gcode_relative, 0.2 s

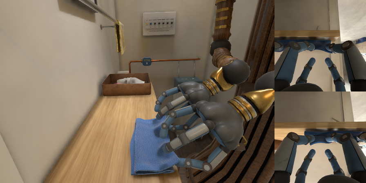R 451 179 918, 81 0 -59, 42 71 57, 54, tips 0 -37 179, 37 0 179, 0 37 179, -37 0 179. L 451 332 918, 81 0 -58, -42 71 -57, 55, tips 0 37 179, 37 0 179, 0 -37 179, -37 0 179. Base. Camera 534 632 1202, 3 -93 -36, -100 -2 -3

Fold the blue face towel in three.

T1 G91 G1 X-9.1 Y-1.4 Z0.2 A0.0 B0.0 C0.0 S60.2
T1 M100 (thumb) 0.0 -2.1 0.0
T1 M100 (index) 2.2 0.0 0.0
T1 M100 (middle) 0.0 2.3 0.0
T1 M100 (ring) -1.5 0.0 0.0
T2 G91 G1 X-8.9 Y-1.1 Z0.3 A0.0 B0.0 C0.0 S60.5
T2 M100 (thumb) 0.0 2.0 0.0
T2 M100 (index) 2.1 0.0 0.0
T2 M100 (middle) 0.0 -2.1 0.0
T2 M100 (ring) -2.1 0.0 0.0
